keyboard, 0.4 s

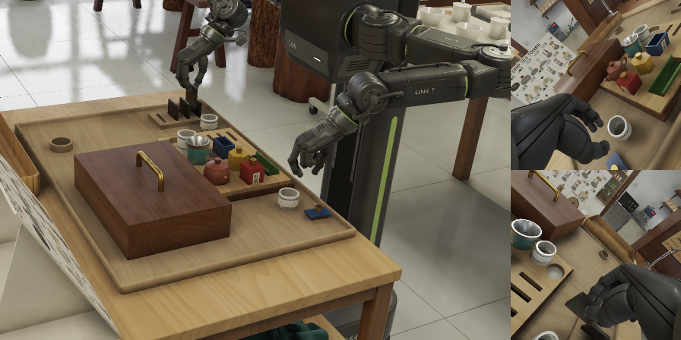R -94 685 1738, 0 100 0, -87 0 -49, 3, tips 13 31 104, 20 47 105, 5 47 105, -8 34 49, -18 34 44. L 169 713 1394, 0 100 1, 97 0 24, 20, tips 13 -24 104, 19 -56 105, 5 -57 105, -9 -34 54, -18 -33 49. Base. Camera 1614, 4 46 89, 100 -9 0

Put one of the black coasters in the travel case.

R> d69 f1 s36 x3 ring 0 2 -2 L> d15 f32 s12 z4 middle 0 -2 1
